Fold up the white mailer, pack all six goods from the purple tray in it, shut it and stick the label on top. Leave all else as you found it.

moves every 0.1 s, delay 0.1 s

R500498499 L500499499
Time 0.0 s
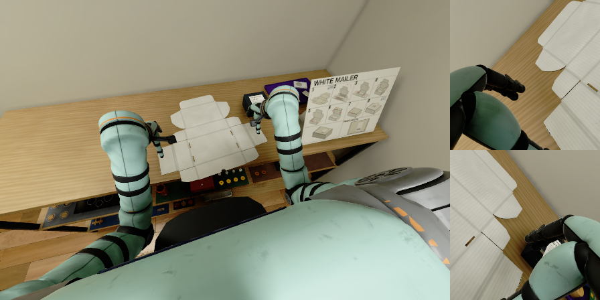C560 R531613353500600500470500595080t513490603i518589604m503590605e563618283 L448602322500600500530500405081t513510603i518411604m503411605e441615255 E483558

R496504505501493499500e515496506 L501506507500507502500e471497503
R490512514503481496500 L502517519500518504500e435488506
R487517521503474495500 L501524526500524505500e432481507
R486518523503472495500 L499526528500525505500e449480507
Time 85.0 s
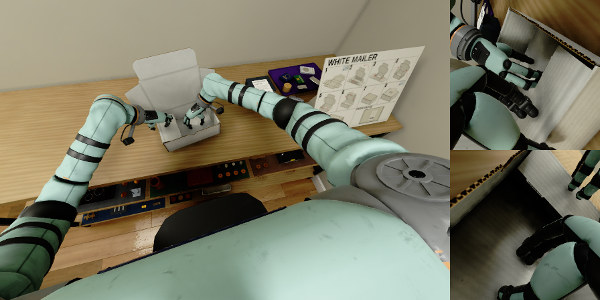C562 R471636359500600500406500467037t513514604i518564606m504564606e550579327 L442620346485594531409500458038t513497605i517452605m503442606e401596260 E483558

L502510500502500501500t500497499i500504500m500506499
L500511499503500502500m500506500
L499512499503500502500t500501500i500500499m500506500
L499512499503500502500i500499500m500505500
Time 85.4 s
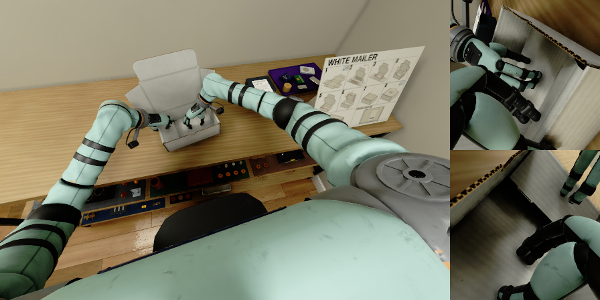C562 R471636359500600500406500467037t513514604i518564605m504564605e550579327 L443623346484592535409500458029t513495604i517457605m503449605e402599258 E483558

L498512499503500502500m500506499
L498512499503499502500m500506500
L498511499503499501500t500490500i500504498m500502499
Ri499502500 L498509499502500501500
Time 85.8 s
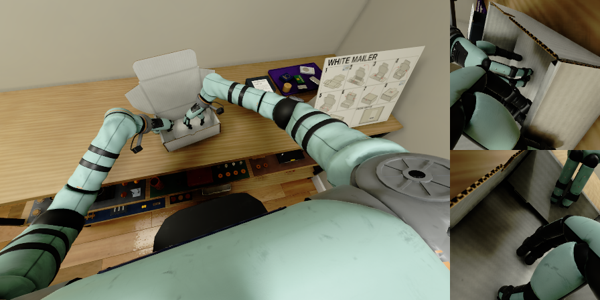C562 R471636359500600500406500467037t513514604i518564605m504564605e549579327 L443628346482590539409500458028t513496605i517455606m503456605e404602255 E483558

L497506499501500501500t500490499i500505498m500500499
L497503499501500501500t501488499i500507499m500503500
Rt500501500m500501501 L498502499t502488499
L498503499t502488499i499509497m500504499
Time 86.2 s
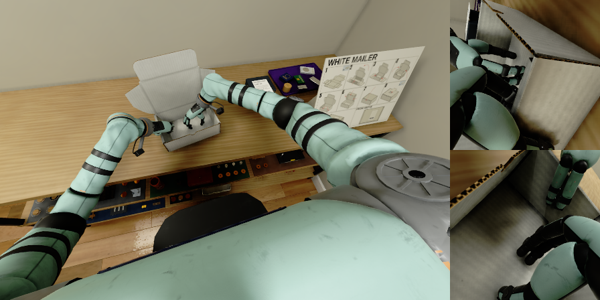C562 R471636359500600501406500467037t513514604i518564605m503564605e550579327 L443630346481589542409500458020t512490604i518458605m503457604e404603253 E483558

Ri500502501 L497503499501499500500t502487499i498510496
Lt502485498m501503498
L496503499t502484498i498511495
Ri500501501 L496503499499500501500
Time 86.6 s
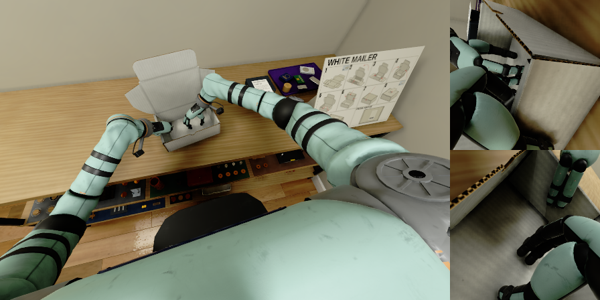C562 R471636359500600500406500467037t513515604i518565605m503564605e549579327 L442630346480588543409501458018t512490605i517459605m503460604e404603252 E483558

L496502499t503483498i500512495m500503499
L495502499t503482497i502513494m500504498
Rm501500500 L495502499
Lt502481496i497516492m500505497
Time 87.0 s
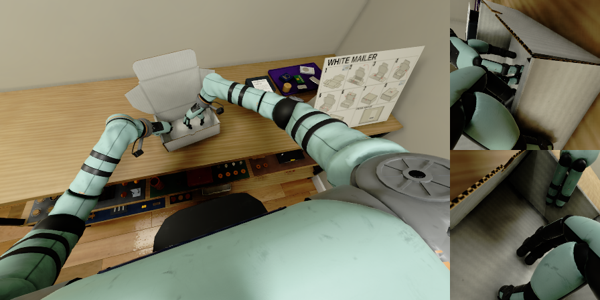C562 R471636359500600500406500467037t513515604i518565606m503564606e549579327 L442630345480588543409500458017t513488605i519458605m504459604e404603252 E483558

L495502498
Ri500501500 Lt503479496i498518492m500507497
Ri500500499 L495502498
Ri500499500m500499500 L494502498t503478495i498520490m501508496
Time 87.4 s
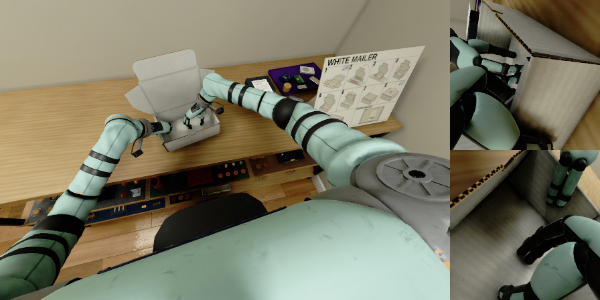C562 R471636359500600500406500467037t513515604i518565605m504565605e549579327 L442630345480588543409500458017t513487604i518458606m503459605e403603252 E483558

Ri500499500
L493502498t503476494i497521489m500508495
L493502497t502475494m499510494
Ri500498501m499499501 Lt503474494i497522488
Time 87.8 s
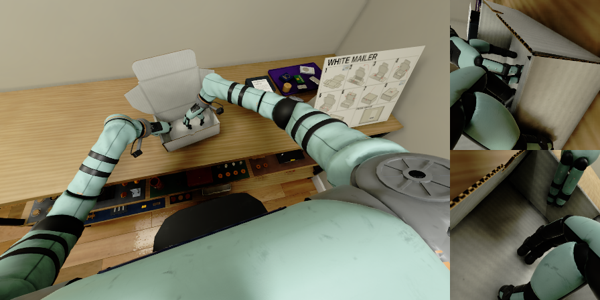C562 R471636359500600500406500466037t513515604i518565605m504565605e549579327 L441630345481588543409500458016t513487604i518457606m503459605e403603252 E483558

Rt500499501
Ri500497501 Lt503472492i497523487
Ri500496500m499498500 Lt503471492i497524487
Rt500499500 Lt503470491i497525486
Rm500498500
Ri500495499 L498501500t503469490i497526484m502510493
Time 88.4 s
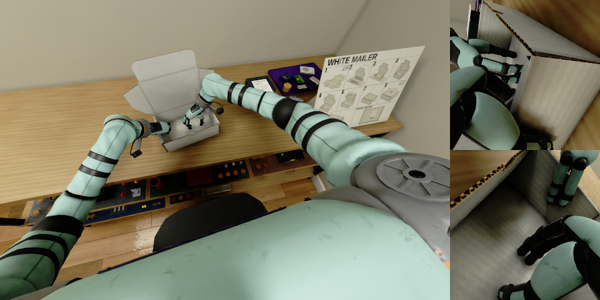C562 R471636359500600500406500466037t513515605i518566606m503564605e549579327 L441630345481588543409500458015t513486604i518458606m502459605e403603252 E483558

L500501501t503468490i497527484m502511493
L500501501t503466489
Rt500500499 Lt504465488m501509495
Ri500496500m500501500 L501500501500500500500t504465487
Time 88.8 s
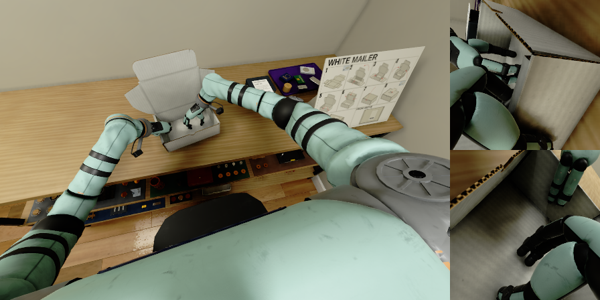C562 R471636359501600500406501467037t513514605i518564605m503562605e550579327 L442630345480588543409500458011t513486604i517463604m504463603e404603252 E483558

Rt500502499i500497500 L502499501t504462484i497518487m501509496
Rm500503501
Rt500501501i500498501 L502500500t504466486i497516489m501508496
Rm500504501 L501504500502500501500t503470490i498513492m501506497
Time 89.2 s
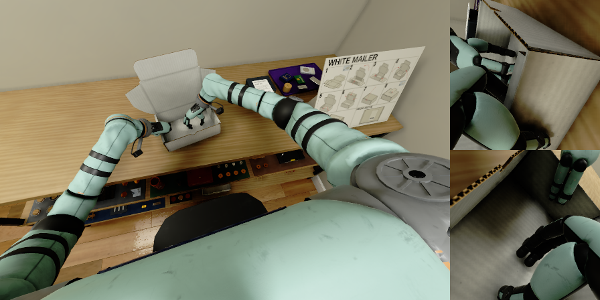C562 R471636359500600500406500467034t513515604i518562605m503562605e550579327 L442630345480588543409500458003t513482604i517467602m504466602e404603252 E483558

Ri500498501 L502508500504500501500t502473492i498510494m501505497e507508493
L502512500504500502500t502476493i498508495
Rt500499500i501499500m501503501 L501515500503500502500t503477494m500503499
L501517501503500501500t504479495i499508496
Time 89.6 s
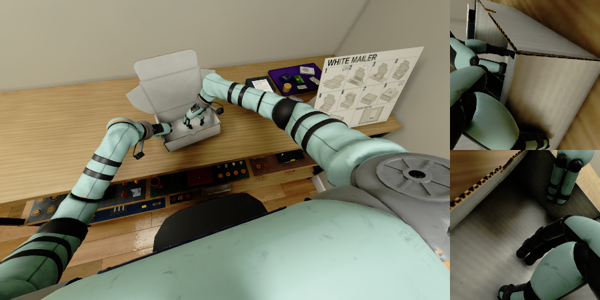C562 R471636359500600501406500467035t513515605i517563605m503564605e549579328 L442632346478585547409500458004t511483604i517467602m504466603e405605251 E483558

L501517501504500501500i498507496m500503499
L501519501504500502500t505481496m499503498
Ri501500501m500502501 L502519502503499502500i499508496m499503498
L502515502502499502500t505482496i498507496
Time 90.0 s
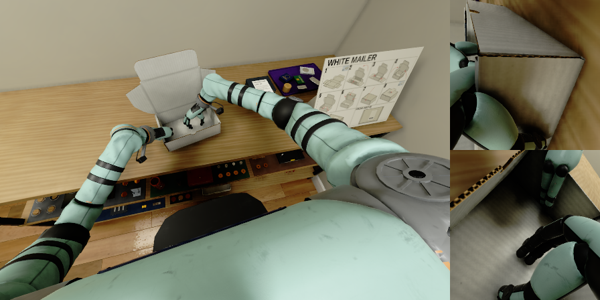C562 R472636360500600501406501467035t513515605i518562605m504564605e550579328 L442635346477582552409501459004t509482604i518465603m505465604e407607248 E483558

Lt505482496
Ri501501500
hold
Lt505483497i498506497
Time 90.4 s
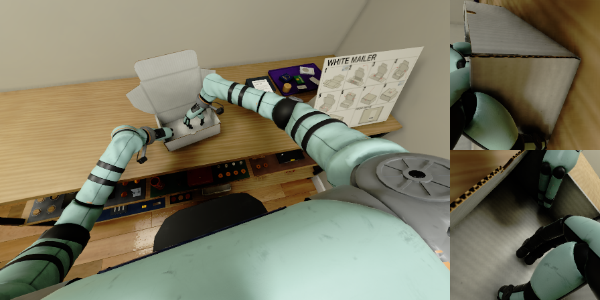C562 R472636360500600501406500467036t513515605i517563605m504564605e549579328 L442636346477582552409501459004t508482604i518466602m505465604e406607248 E483558

Rm500501501
L502513502t504488498i498505498m499502499
R503506501i501501501 L501508502t501496500i499501500m500501500
R503503501i501502501 L501503502t500501500i500499500m500499500
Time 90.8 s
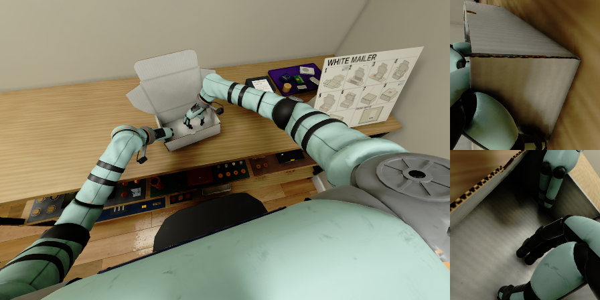C562 R471636360500600501406501467036t513515605i518563605m504564605e550579328 L442636346478582552409501459005t508483604i519466603m505465604e406607248 E483558

R504497501 L502498502m501499500
R503486500i501502500 L502493502t500501500i500499501m501498500
R502462499 L501489501t500502500i500498501m501498500
R504444497500501500500i500500499m500499499 L500484498500499501500t502504500i501490501m502488501
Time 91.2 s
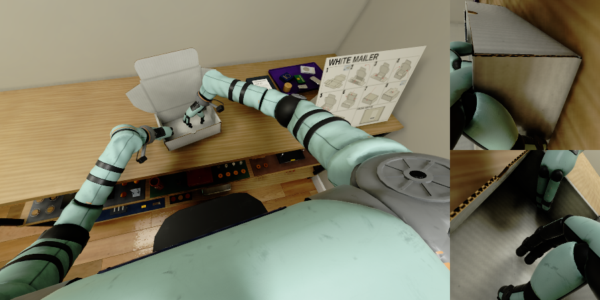C562 R472631358502600501406502467037t513515605i519564606m504565606e551578326 L442634344476582553409501459009t508484604i519463604m506462604e406607246 E483558

R511445492500504500500i499499500 L499476498493499498500t503509500i501479501m501481501e496490514
R521456487500509500500m500499499 L499468499487499494500t504512500i500473500m500476501
R537474481499515500500 L499466500484499492500t502514500i500474500m498481500
R550489475499520500500 L501466503484499492500t501515500i499478500m498479500
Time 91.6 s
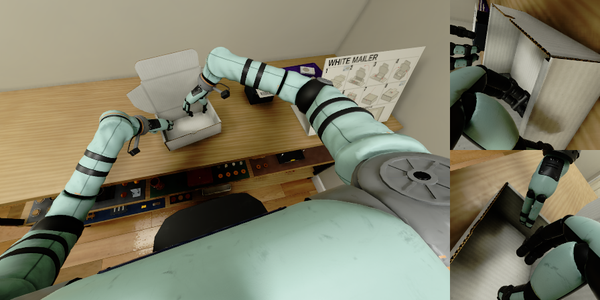C562 R479611355502600502403502477037t513514605i518564606m504564605e563568331 L442623344481589542410500457041t512494604i519440605m507441605e404603252 E483558

R557496470499523501500 L509469505486496493500i499486500m497483500
R560500467499524501500 L519472507488491493500t501504500
R560501467499525501500 L531475511492484493500t501498500i499497500
R559501467499525501500 L541479515494479494500t500496501e525494530
